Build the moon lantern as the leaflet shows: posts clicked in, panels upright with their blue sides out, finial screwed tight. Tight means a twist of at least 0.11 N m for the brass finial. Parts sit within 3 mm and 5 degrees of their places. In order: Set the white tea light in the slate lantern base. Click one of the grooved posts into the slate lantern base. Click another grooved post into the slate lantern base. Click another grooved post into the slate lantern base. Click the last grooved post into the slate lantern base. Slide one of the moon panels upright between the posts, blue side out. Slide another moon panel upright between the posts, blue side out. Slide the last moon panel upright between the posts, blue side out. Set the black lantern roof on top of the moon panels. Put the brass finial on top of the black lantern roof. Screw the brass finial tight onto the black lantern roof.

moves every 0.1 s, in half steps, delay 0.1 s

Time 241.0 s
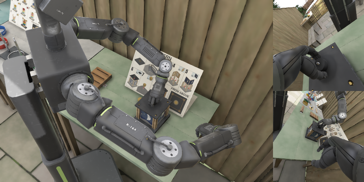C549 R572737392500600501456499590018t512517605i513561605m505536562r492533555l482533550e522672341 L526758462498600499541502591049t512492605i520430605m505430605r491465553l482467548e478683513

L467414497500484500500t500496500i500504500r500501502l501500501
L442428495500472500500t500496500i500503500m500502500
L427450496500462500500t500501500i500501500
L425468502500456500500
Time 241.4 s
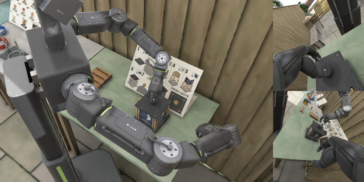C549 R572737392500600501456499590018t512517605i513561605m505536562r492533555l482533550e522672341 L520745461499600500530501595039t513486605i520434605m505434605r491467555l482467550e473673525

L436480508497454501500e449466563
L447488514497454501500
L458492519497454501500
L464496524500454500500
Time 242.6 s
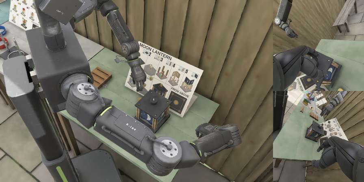C549 R572737392500600501456499590018t512517605i513561605m505536562r492533555l482533550e522672341 L502742473499600499450500587040t513487605i520434605m505434605r491467556l482467550e450662545

L494542542500454500500
L502560545500452500500
L511580548500456500500
L521600551501460498500
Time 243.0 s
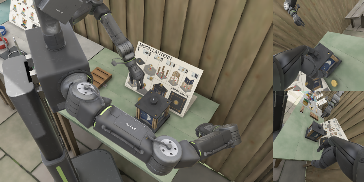C549 R572737392500600501456499590018t512517605i513561605m505536562r492533555l482533550e522672341 L502752481499600499426500568040t513487605i520434605m505434605r491467556l482467550e442673547

L524614548503466499500
L523620544503472499500
L520620534503478499500
L514616526501482498500
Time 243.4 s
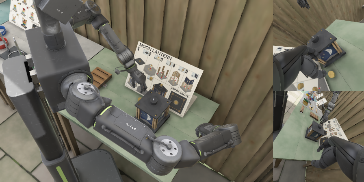C549 R572737392500600501456499590018t512517605i513561605m505536562r492533555l482533550e522672341 L507772489499600499415500553040t513487605i520434605m505434605r491467556l482467550e441687543

L509606516501488498500
L503590510
L501564504
L499536502
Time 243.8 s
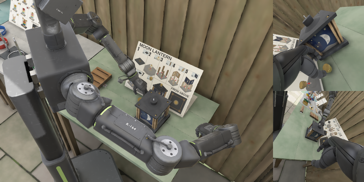C549 R572737392500600501456499590018t512517605i513561605m505536562r492533555l482533550e522672341 L508786491499600499413500549040t513487605i520434605m505434605r491467556l482467550e442697537

hold
hold
hold
hold
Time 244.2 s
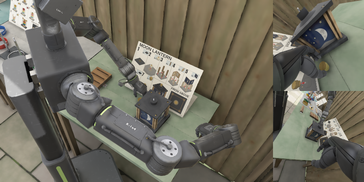C549 R572737392500600501456499590018t512517605i513561605m505536562r492533555l482533550e522672341 L509790491500600500413500549040t513487605i520434605m505434605r491467556l482467550e442698536

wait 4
L498498499
hold
hold
L500510500
L500522500
L499528502
L498524499
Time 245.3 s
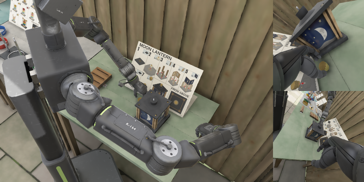C549 R572737392500600501456499590018t512517605i513561605m505536562r492533555l482533550e522672341 L509792491500600500413500549040t513487605i520434605m505434605r491467556l482467550e443699535

L497516501
hold
hold
Lt500497500i500503500m500503500
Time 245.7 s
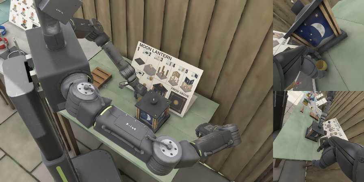C549 R572737392500600501456499590018t512517605i513561605m505536562r492533555l482533550e522672341 L509795491500600500413500549040t513487605i520435605m505434605r491467556l482467550e443701534

Lt500495500i500505500m500505500
Lt500495500i500505500
Lt500495500i500505500m500505500
Lt500496500i500505500m500505500
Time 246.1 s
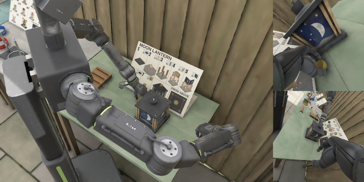C549 R572737392500600501456499590018t512517605i513561605m505536562r492533555l482533550e522672341 L509795491500600500413500549030t513482605i520440605m505439605r491467556l482467550e443701534

Lt500498500i500505500m500505500
Lt500501500i500505500m500505500
Lt500496499i500501499m500501499
Lt501489498i500503499m500502499r500500498l500500499
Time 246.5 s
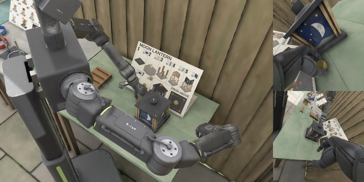C549 R572737392500600501456499590018t512517605i513561605m505536562r492533555l482533550e522672341 L509795491500600500413500549026t513483605i520444605m505444605r491467556l482467550e443701534

Lt501483496i499505498m500504498l500500498
Lt501483496i499507499m500506498r500500497
Li499508498m500508497l501500498
L498496499r500500498l501500498
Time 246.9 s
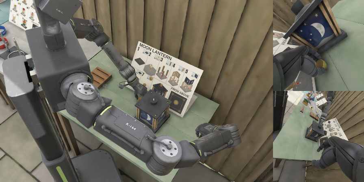C549 R572737392500600501456499590018t512517605i513561605m505536562r492533555l482533550e522672341 L509795491500600500413500549023t513479604i520443605m505443605r491467553l482467548e443701534

L498480499r500500498
L498456499r500500498l500500498e499474521
L497424497500496500500e491460533
L495396490500492500500r500500498l500500498e483454538
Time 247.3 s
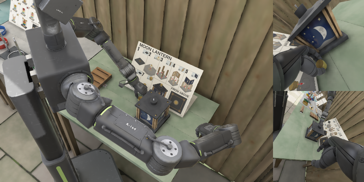C549 R572737392500600501456499590018t512517605i513561605m505536562r492533555l482533550e522672341 L509788491500600500412500548023t513479604i520444605m505443605r492467551l482467545e442697537

L491378476500486500500e475458536
L491368465500480500500e475466530
L487368451500474500500t502485496m500507498r500499498l500499499e481478519
L488370443500468500500e495488509
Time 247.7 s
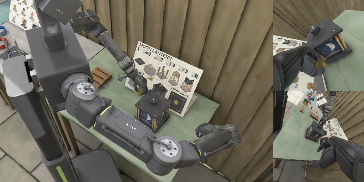C549 R572737392500600501456499590018t512517605i513561605m505536562r492533555l482533550e522672341 L508764484500600500407500537023t513479604i520444605m505443605r492466548l482466544e437691542

L489374433500462500500e514498496
L494378430500456500500e535506484
L504390432500454500500e556512471
L517408438500452500500e574514457
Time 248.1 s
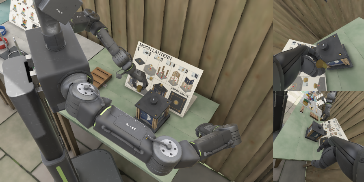C549 R572737392500600501456499590018t512517605i513561605m505536562r492533555l482533550e522672341 L507747475500600500401500516023t513479604i520444605m505443605r492466548l482466544e441692541

L533434446500452500500e589506448
L548460451497452501500e617458449
L563484458497450501500e635416444
L572502469500452500500e631400437
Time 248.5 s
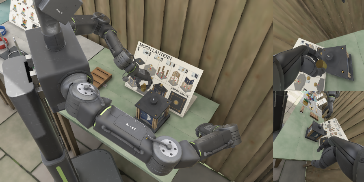C549 R572737392500600501456499590018t512517605i513561605m505536562r492533555l482533550e522672341 L515738466499600499401499487023t513479604i520444605m505443605r492466548l482466544e459687532

L568524479502456501500e605424432
L556544485503464499500e577456433
L533550490501478498500e550480447
L514546496e531486464
